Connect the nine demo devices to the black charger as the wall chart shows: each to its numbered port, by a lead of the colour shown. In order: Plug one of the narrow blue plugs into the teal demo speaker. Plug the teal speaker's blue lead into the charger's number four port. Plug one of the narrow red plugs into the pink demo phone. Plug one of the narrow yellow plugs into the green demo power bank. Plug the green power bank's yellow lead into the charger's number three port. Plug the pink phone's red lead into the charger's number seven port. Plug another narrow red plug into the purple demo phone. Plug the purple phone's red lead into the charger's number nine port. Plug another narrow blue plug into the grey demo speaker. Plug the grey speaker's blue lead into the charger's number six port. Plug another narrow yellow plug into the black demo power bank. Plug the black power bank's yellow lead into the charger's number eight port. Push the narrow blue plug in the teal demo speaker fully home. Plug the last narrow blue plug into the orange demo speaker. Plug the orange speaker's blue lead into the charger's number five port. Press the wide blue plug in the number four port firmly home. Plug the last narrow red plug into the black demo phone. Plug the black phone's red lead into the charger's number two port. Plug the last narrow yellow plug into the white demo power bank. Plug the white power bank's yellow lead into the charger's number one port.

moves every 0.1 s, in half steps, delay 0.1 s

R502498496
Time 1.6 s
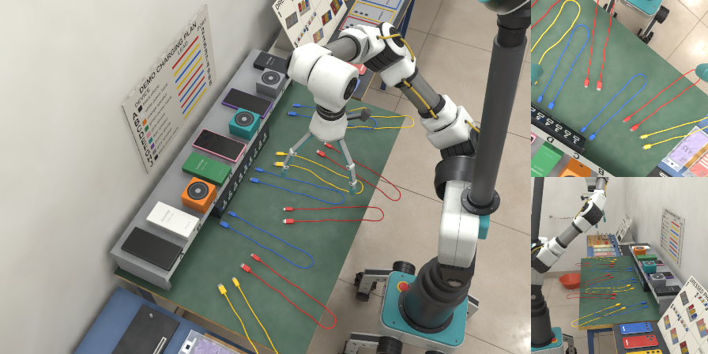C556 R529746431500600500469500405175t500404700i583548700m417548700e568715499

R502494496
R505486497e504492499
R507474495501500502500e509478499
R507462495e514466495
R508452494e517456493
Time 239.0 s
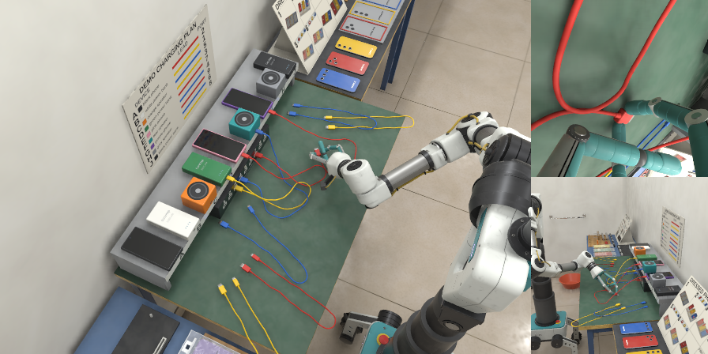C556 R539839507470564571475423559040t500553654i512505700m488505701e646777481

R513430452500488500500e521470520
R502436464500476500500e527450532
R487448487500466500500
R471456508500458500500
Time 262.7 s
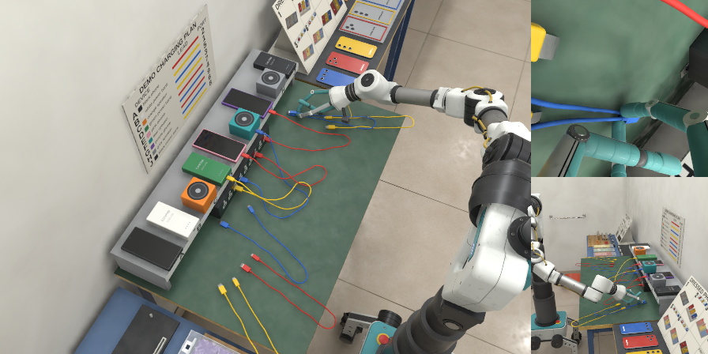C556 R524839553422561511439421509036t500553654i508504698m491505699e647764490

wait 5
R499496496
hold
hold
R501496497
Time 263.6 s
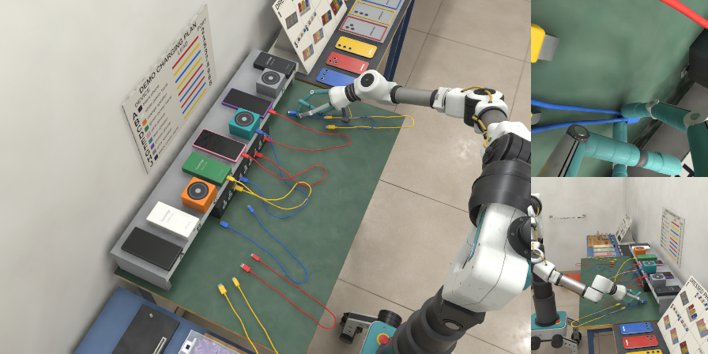C556 R524839553422561511439421509036t500553654i508504698m491506699e647764490

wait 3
Re492488510
Re494474516
Re495464521
Re494466519
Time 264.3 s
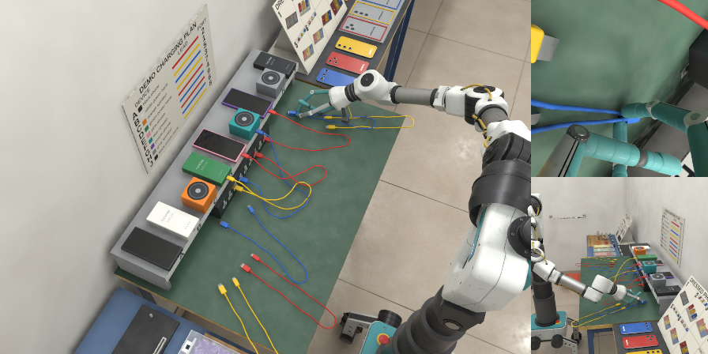C556 R524839553422561511439421509036t500553654i508504698m491506699e647760493

Re492470517
Re491472516
R501496497e490474514
Re490472514
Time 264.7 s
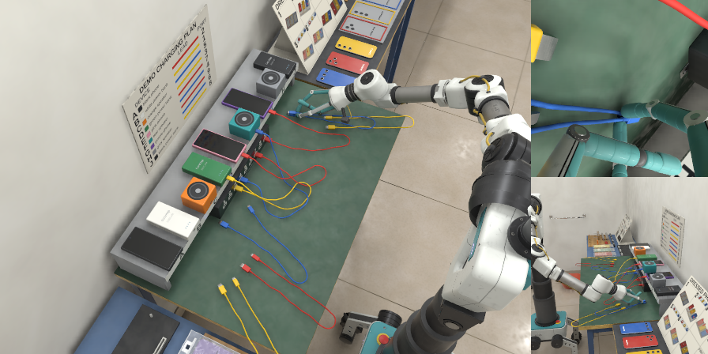C556 R524839553422561511439421509036t500553654i508504698m491506699e646754496

Re489476512
Re489476512
Re488478511
R506484498
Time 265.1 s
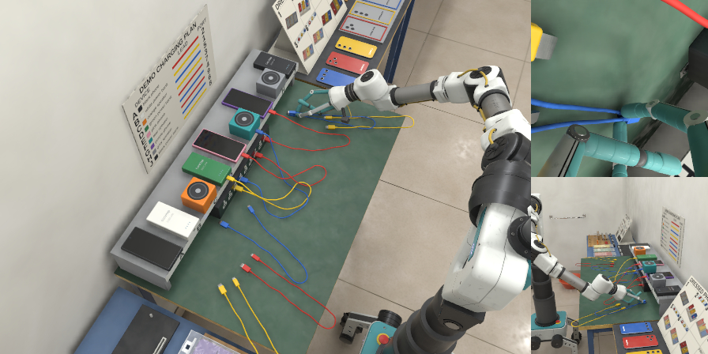C556 R524839553422561511439421509036t500553654i508504698m491506699e645749498

R511468495
R519448489500504500500
R525432483500510500500
R515418473500522500500
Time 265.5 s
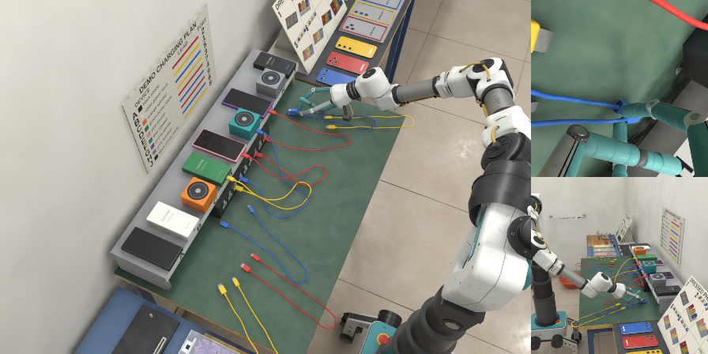C556 R526834552422561512439421510036t500553654i508504698m491506699e650742499

R499410467500532500500
R482408464500538500500
R473412468500538500500
R466436479500528500500
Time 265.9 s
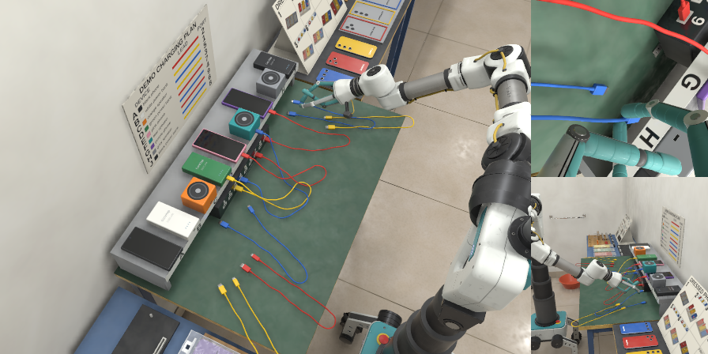C556 R525819548426561527442421521036t500553654i508504698m491506699e655731500

R462466494500516500500
R469490504
hold
R493496500
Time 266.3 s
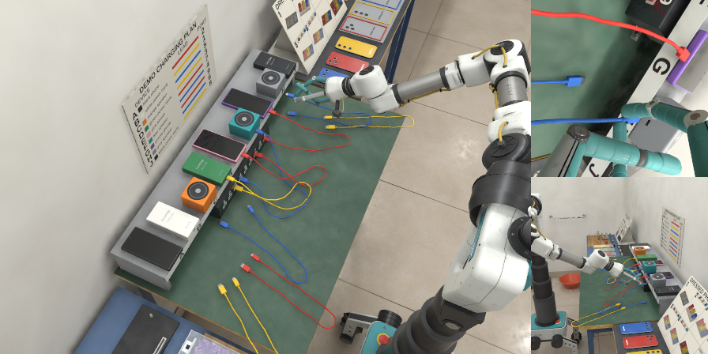C556 R520814548429561534445421527036t500553654i508504698m491506699e652732501

hold
hold
hold
R499494498499504498500
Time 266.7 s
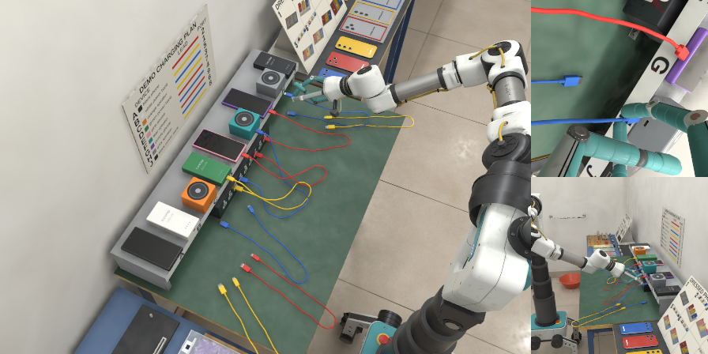C556 R519813548429561534445421527036t500553654i508504698m491506699e652732501

R498492501498504497500
R497490499496506498500
R497492499495506496500
R496492498495506496500
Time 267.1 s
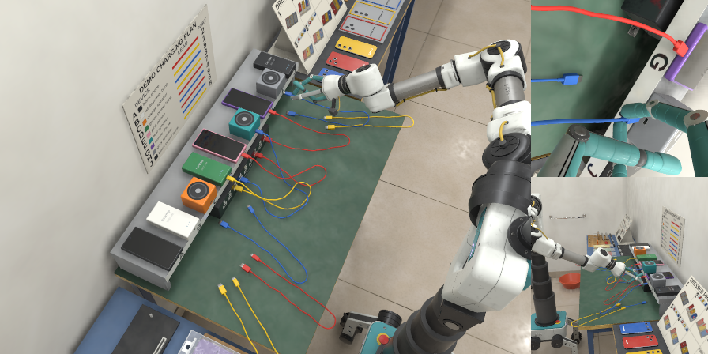C556 R519813549431563535444422530036t500553654i508504698m491506699e651732501

R494490499497506495500
R496490498498506497500
R496490498496506498500
R498492497495506496500
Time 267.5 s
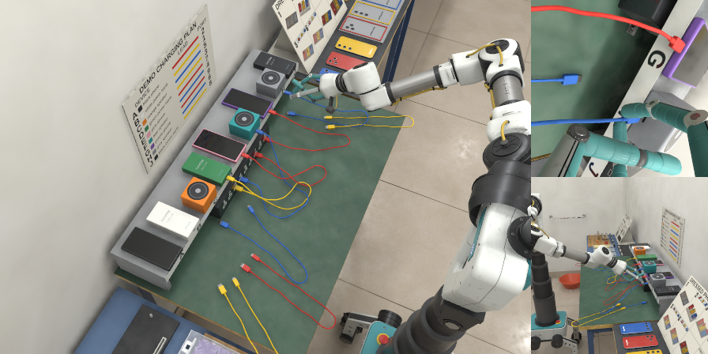C556 R518812549433565535444424534036t500553654i508504698m491506699e650731502

R496490498495506496500
R496490498495506496500
R496490498
R496492501498504497500
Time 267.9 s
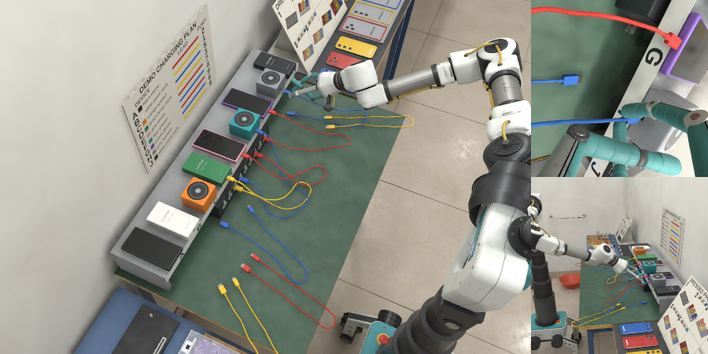C556 R518811550436568535444427538036t500553654i508504698m491506699e648731502

R495494503
R493498505
R493498505
R492496503
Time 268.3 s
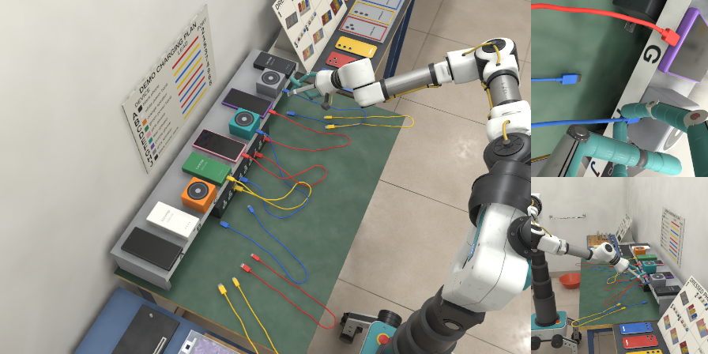C556 R517811551437569536443428539036t500553654i508504698m491506699e647731502

R491494501
hold
hold
hold
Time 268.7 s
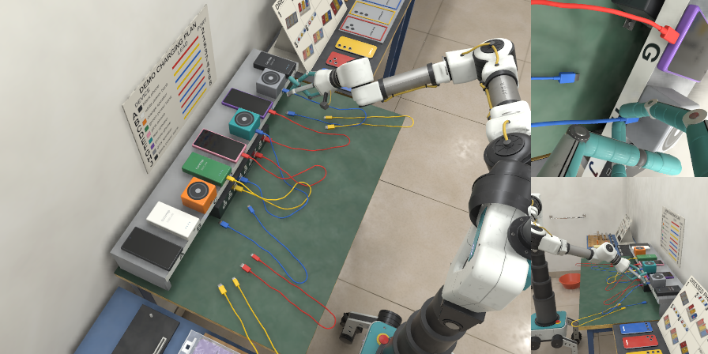C556 R516811551437569536443428539035t500553654i507502698m490505699e646732502

R496496498
hold
R493494497
R491492497
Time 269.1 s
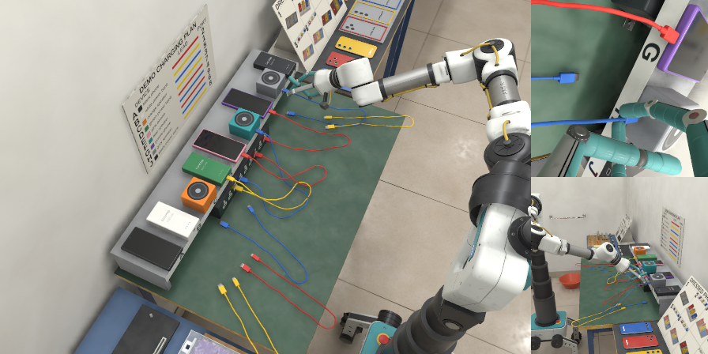C556 R516811551437569536443428539035t500553654i507502698m490504699e646732503

R488492496
R488492496i491503498m511502497
R489494498i492504498
hold
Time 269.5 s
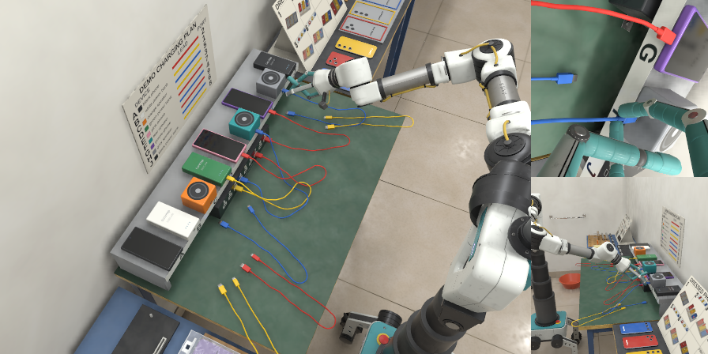C556 R515810551437569536443428539035t500553654i507501697m490502698e645732503

hold
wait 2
R490494500
R487492502
R482490502
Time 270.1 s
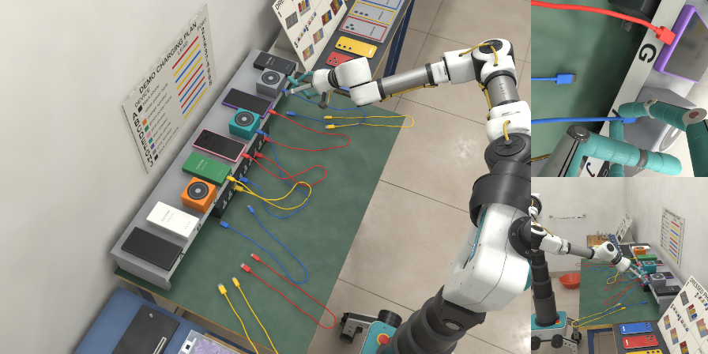C556 R515810551437569536443428539035t500553654i507501697m490501698e644732503

R481492504
hold
hold
R490494500499500503500
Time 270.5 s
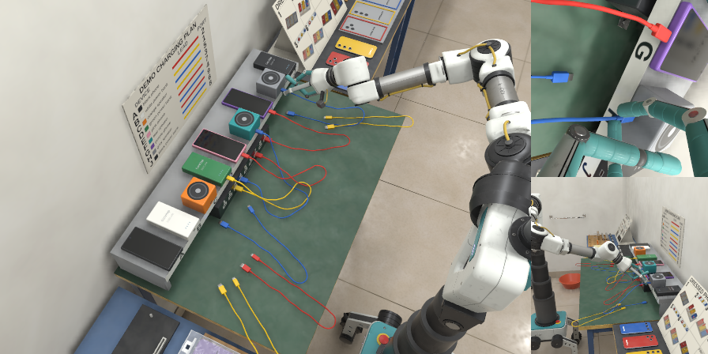C556 R513810552437569536443428539035t500553654i507500696m489500697e643732503

hold
hold
R496496498
R502498496
R508500494
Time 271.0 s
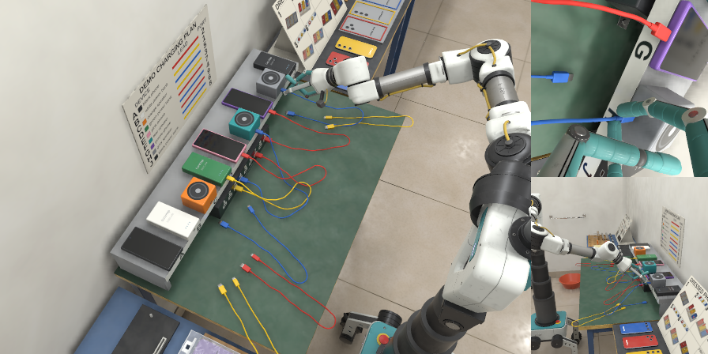C556 R514810552437569536443428540035t500553654i507500697m490500697e644732503

R513500494
R511500495
R507498495
hold
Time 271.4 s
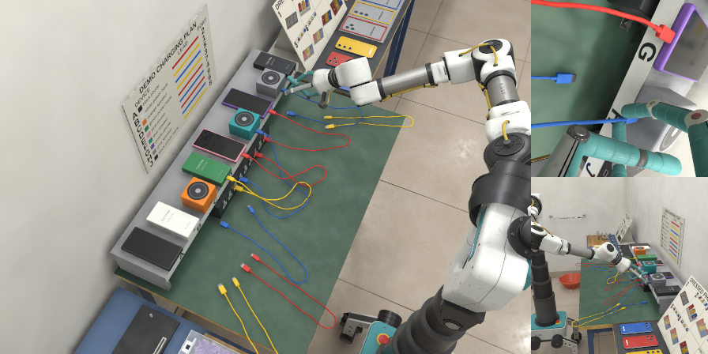C556 R515811551437569536444427539037t500553654i508505698m491506699e645732503

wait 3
R505496497
hold
hold
Rm509500497
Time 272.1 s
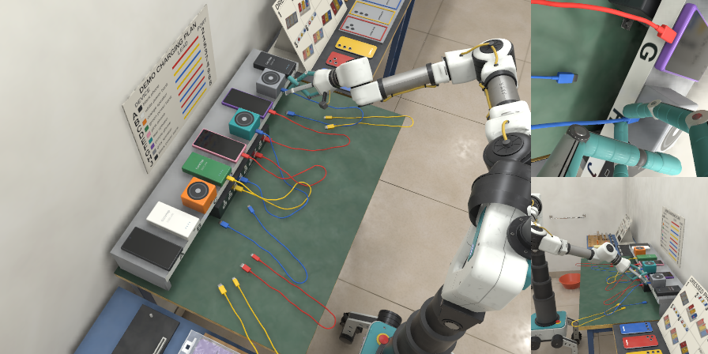C556 R515811551437569536444427539037t500553654i509506699m491507699e646732502

Rm509501498
hold
Rm509501498
Ri507504500m493504500
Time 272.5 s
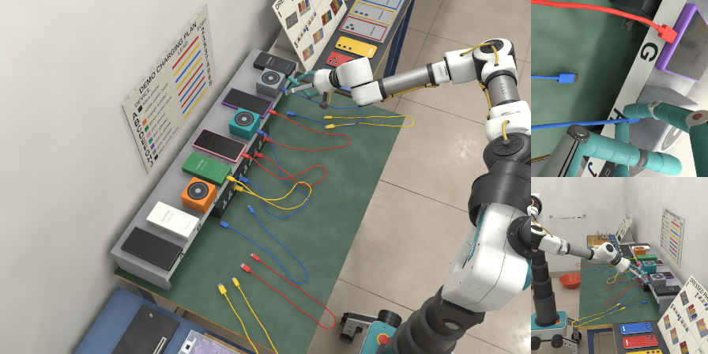C556 R516811551437569536444427540038t500553654i509506699m492508699e646732502

Ri506503499m494503499
Ri505503498m494502498
Ri506503500m495501500
Ri504501502m497500501
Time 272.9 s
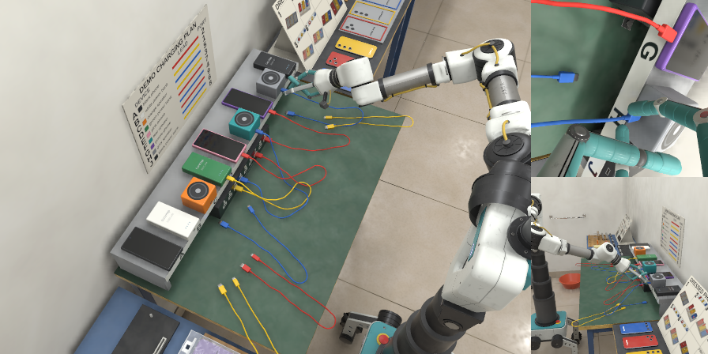C556 R516810551437569536444427539046t500553654i514509697m486511698e646732502

Ri502500502m498499502
hold
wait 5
R499498496
hold
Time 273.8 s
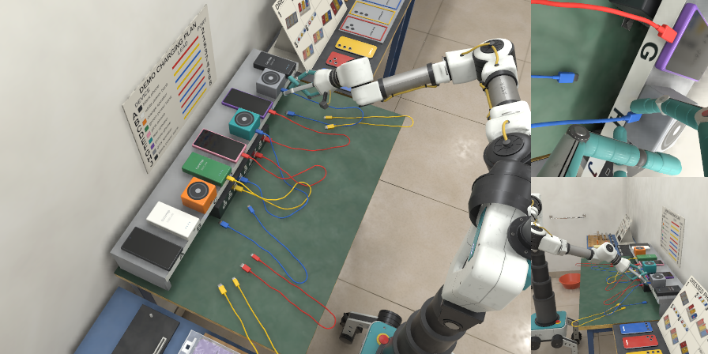C556 R516811551437569536444427539049t500553654i517510699m483510700e646732502

hold
hold
hold
Re501516497
Re504524495
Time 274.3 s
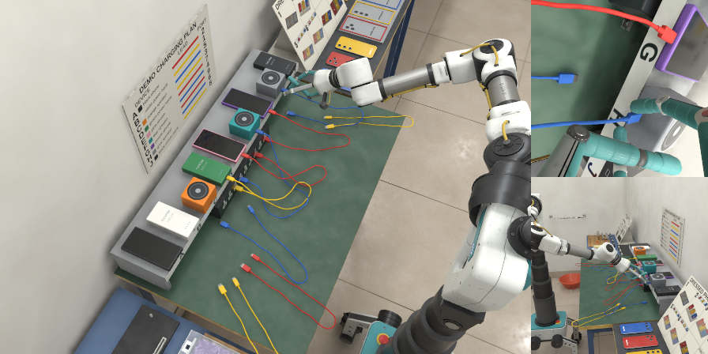C556 R515811551437569536444427539049t500553654i517510699m483510700e646732502

Re507530493
Re504534492
Re506534491
Re503536491
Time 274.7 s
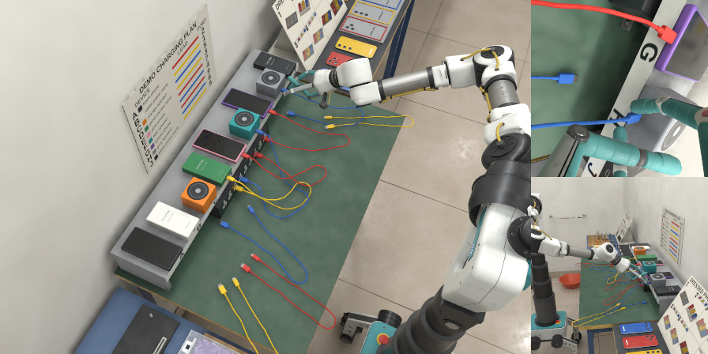C556 R515811551437569536444427540049t500553654i517510699m483510700e647738501

Re505538489
Re504542488
Re504546485
Re502552482
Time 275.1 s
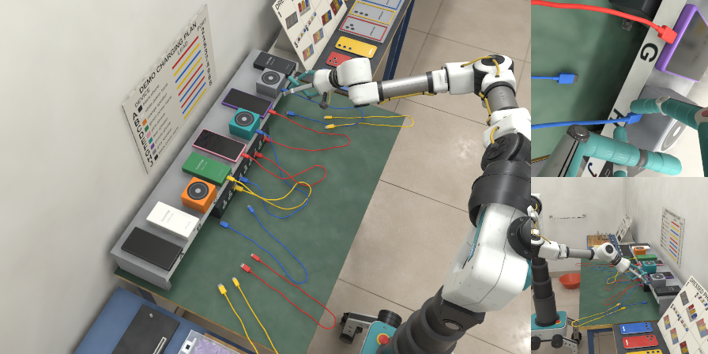C556 R515811551436569535444427540049t500553654i517510699m483510700e648744499

R501496497e501554480
Re499558477
Re496564473
Re491570470
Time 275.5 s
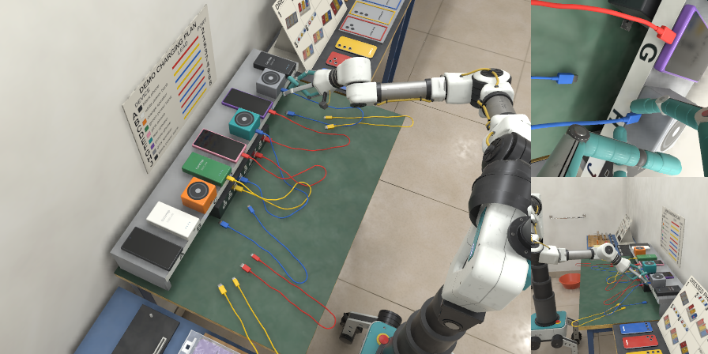C556 R515810551436569535444427539049t500553654i517510699m483510700e648754495

Re488574465
Re483576461
Re478580457
Re470580453
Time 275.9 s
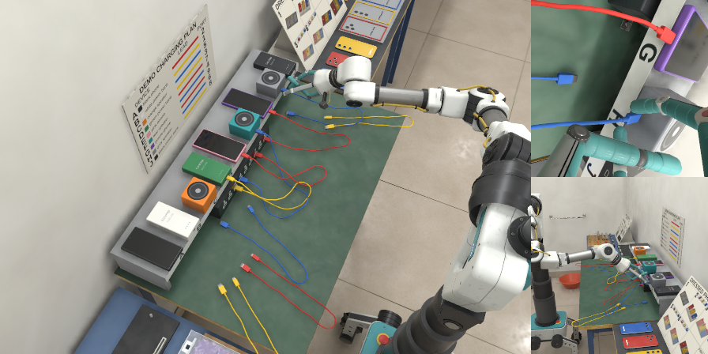C556 R515810551436569535444427539049t500553654i517510699m483510700e645767489

R510488493e483560461
R524472486e510526479
R550472481504494502500e554496490
R574486481506486505500
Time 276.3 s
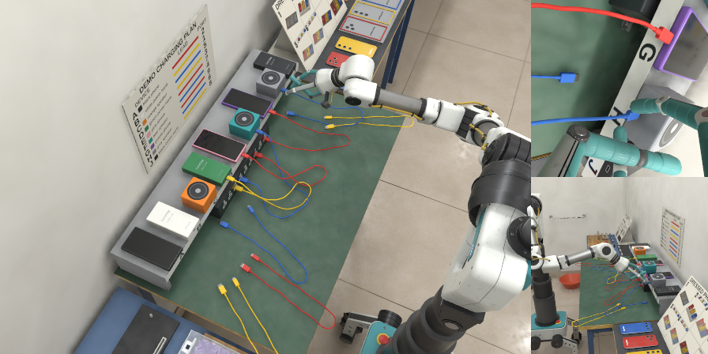C556 R519808550436568535444427539049t500553654i517510699m483510700e647774484

R590512487508476512500
R595536493510468515500
R589548499511466517500
R582550502513468515500
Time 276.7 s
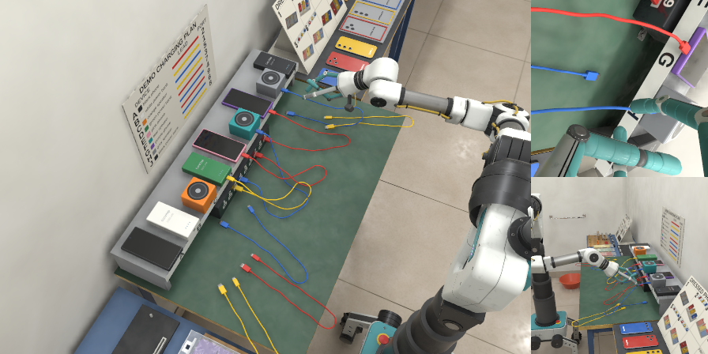C556 R534812547426561527444421525049t500553654i517510699m483510700e667767480

R568540504511474512500
R554530502507480510500
R534518501505488507500
hold
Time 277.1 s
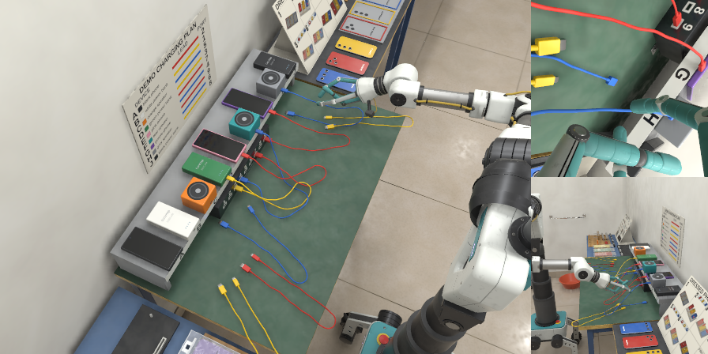C556 R543818548419555520447416514049t500553654i517510699m483510700e676758481

hold
hold
hold
R491494470500506500500
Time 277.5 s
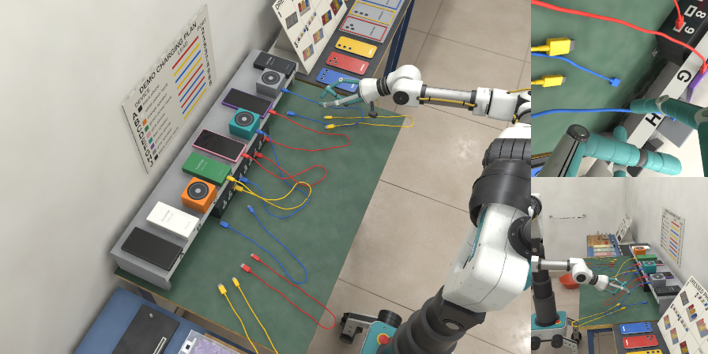C556 R544819548418554520447416513049t500553654i517510699m483510700e676757481

R479492449500512500500
R464498437500516500500
R451506446500518500500
R441526470
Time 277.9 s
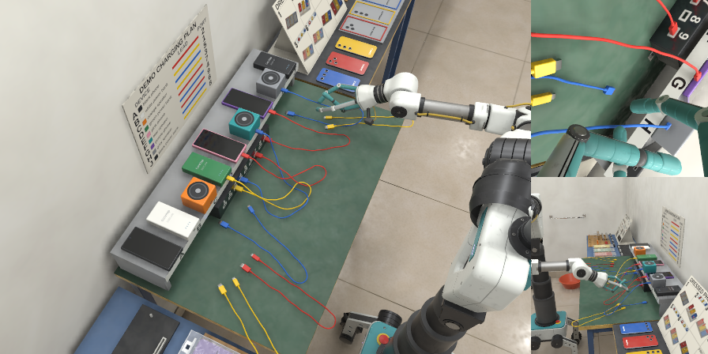C556 R539819540421555526448416517049t500553654i517510699m483510700e674771473

R436542495
R437552514501502502500
R441556521
R448552523
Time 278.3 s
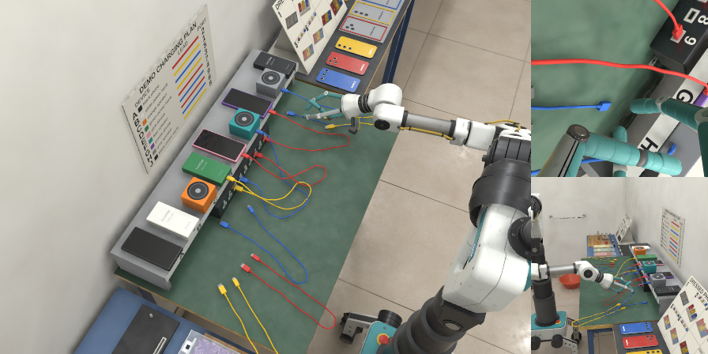C556 R528828542421555528449416519049t500553654i517510699m483510700e663780471

R454546524
R460540530
R467536533
R479526536
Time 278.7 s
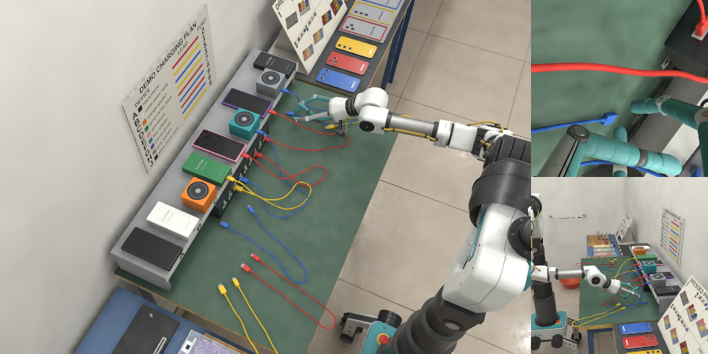C556 R521836547421554528449416518049t500553654i517510699m483510700e653783474

R493518536
R500514529
R503514515
R502512503
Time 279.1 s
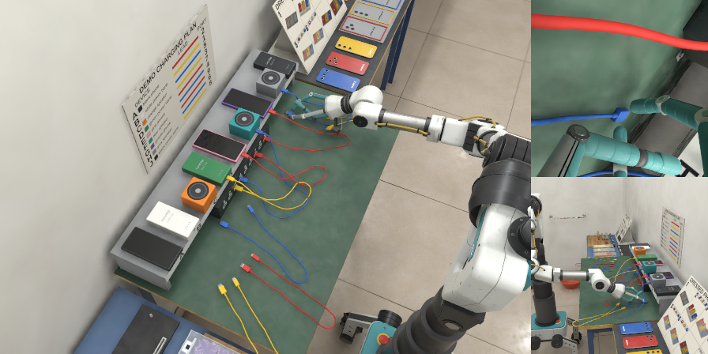C556 R520840553421554528449416519049t500553654i517510699m483510700e649781477

R502504499
hold
hold
hold
Ri493496501m507495500
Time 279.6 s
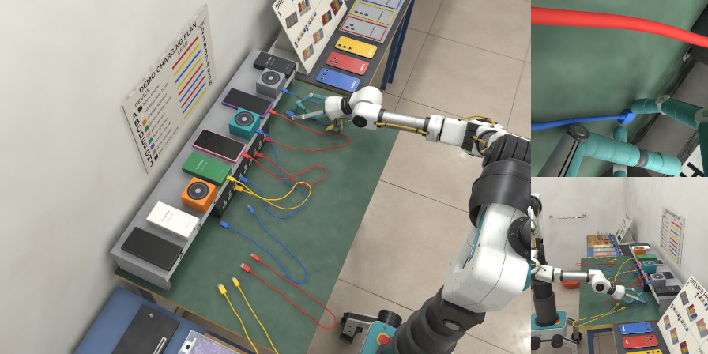C556 R520841553421554528449416519049t500553654i517510699m483510700e649781477

hold
Ri494496500
Ri493496499m506496499
Ri490495497m509495497
Ri487494496m512494496
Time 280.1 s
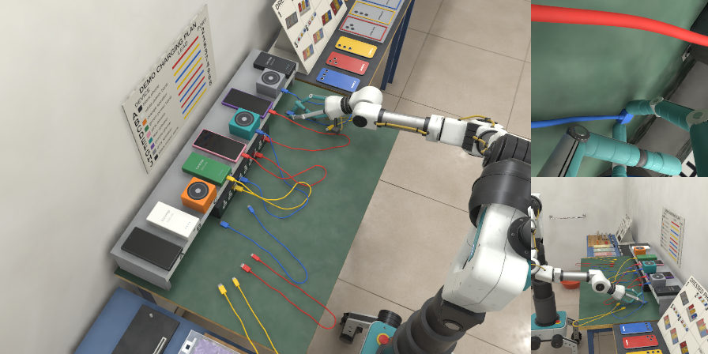C556 R520840553421554528449416518041t500553654i512506700m488506700e649781477

Ri486494495m514494495
Ri485494495m515494495
Ri485495495m516495495
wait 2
R503484486
R508468473
R521454456
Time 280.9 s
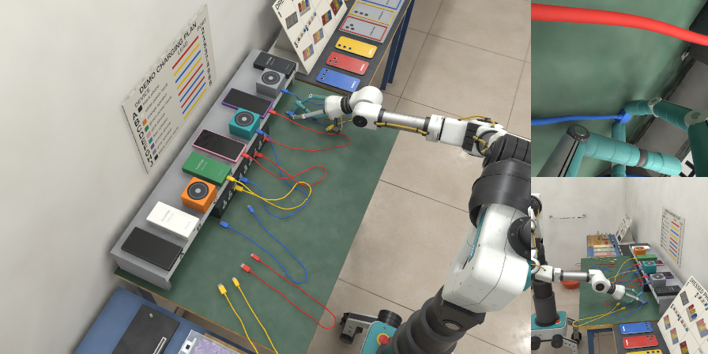C556 R520839552421554528449416519040t500553654i512504700m488504700e650781476

R538448442e560506471
R556442433500504500500e576506458
R569436434500506500500e583506451
R580430436500510500500e586502446
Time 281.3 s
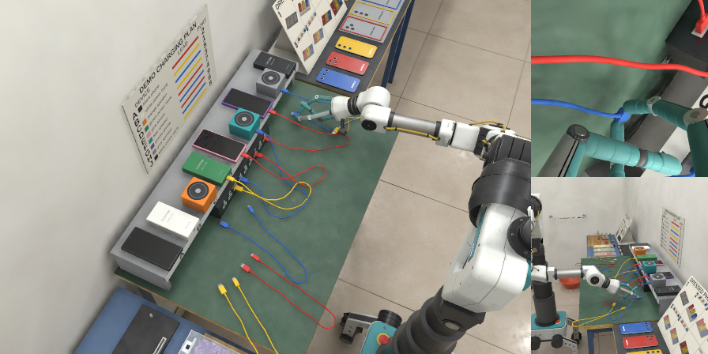C556 R527831543422555529449416519040t500553654i512504700m488504700e662783469

R582430436500512500500
R567434425501512502500
R542442409501510502500
R501460392
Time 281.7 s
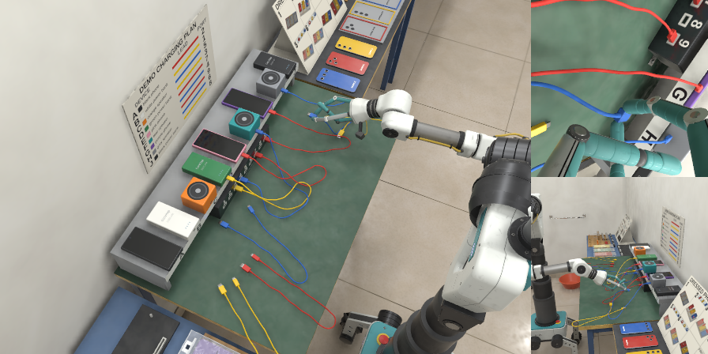C556 R539820531423555534450416523040t500553654i512504700m488504700e674785457

R467476384500504500500
R445490377
R437494376
R434494375
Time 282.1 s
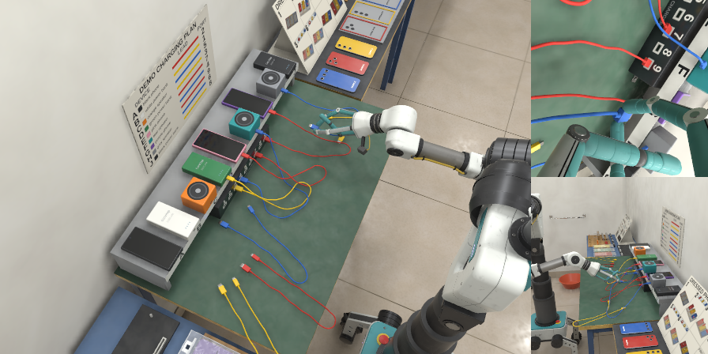C556 R534816512425555536451416524039t500553654i512503700m488504700e668796445

R433496377
R428502387
R422510403
R416524444
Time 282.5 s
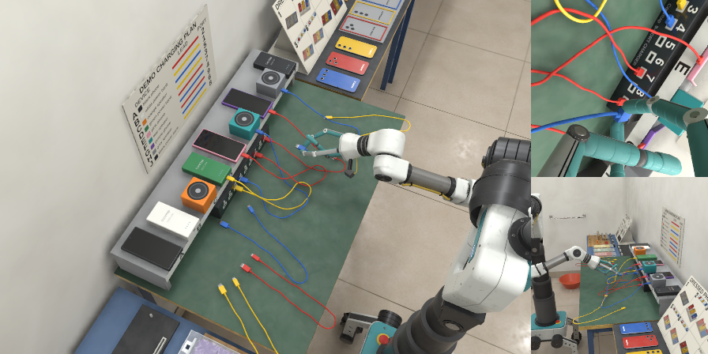C556 R522816492425555536451416524039t500553654i512503700m488504700e656805433

R411538483
R414546513
R420548521
R426546519
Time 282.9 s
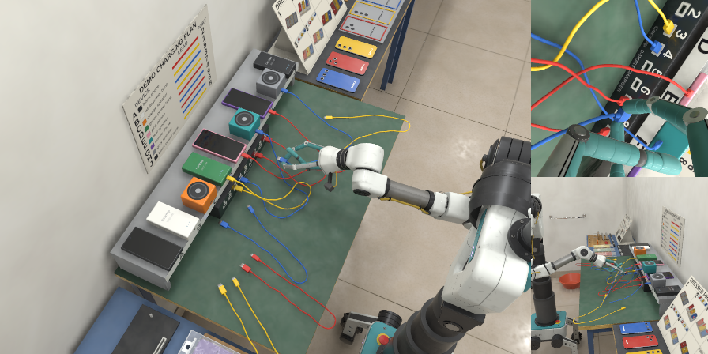C556 R507823489425555536451416524039t500553654i512503700m488504700e642809432

R431544513
R439538503
R449530493
R468516493
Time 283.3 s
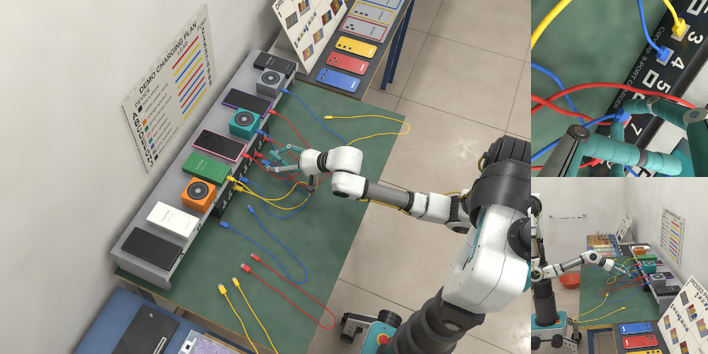C556 R495831492424555536451416524039t500553654i512503700m488504700e631810432

hold
hold
hold
hold
R493496500501498502500
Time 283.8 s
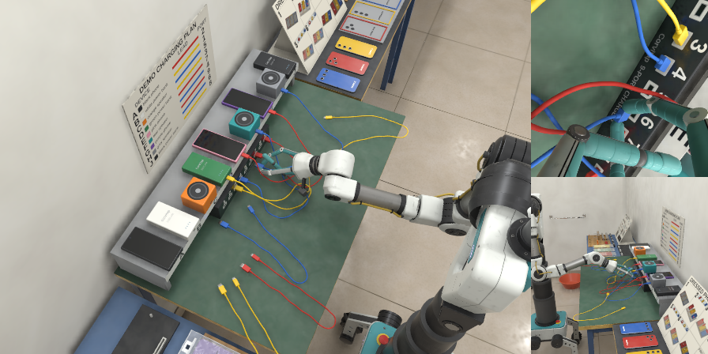C556 R492832491424555536451416524039t500553654i512503700m488504700e629810431

R488496503501498504500
R486496505
R489498505
R491498504
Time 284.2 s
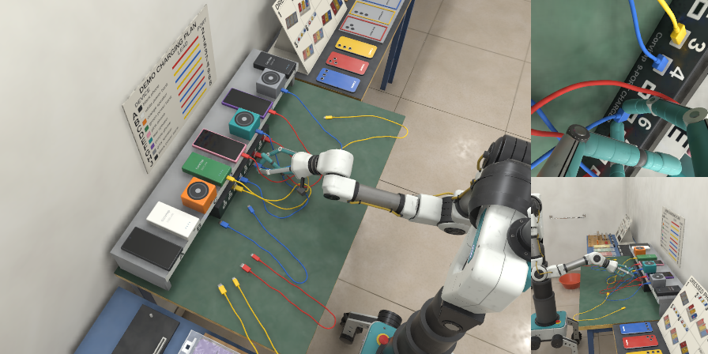C556 R490832492423553535452415523039t500553654i512503700m488504700e628810432

R492498503
R491498504
R491496504
R488496503
